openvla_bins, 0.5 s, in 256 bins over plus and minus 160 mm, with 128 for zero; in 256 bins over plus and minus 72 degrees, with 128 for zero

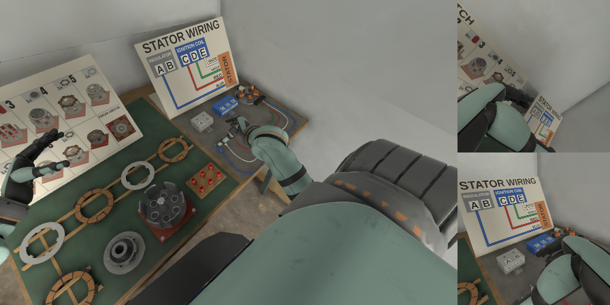R -15 -65 641, -73 22 65, 26 -79 55, 61, tips 13 -11 103, 13 89 104, 5 37 63. L -336 -9 406, 78 -58 22, 60 62 -50, 81, tips 13 10 103, 18 -89 104, 3 -89 105. Base. Camera 634, 5 -56 -83

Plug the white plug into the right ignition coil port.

130 133 144 125 139 134 132 128 137 125 128 117 123 128 128 128 128 128 128 128 128 128 255 128 128 128 128 128 128 128 128 128 128 128 128
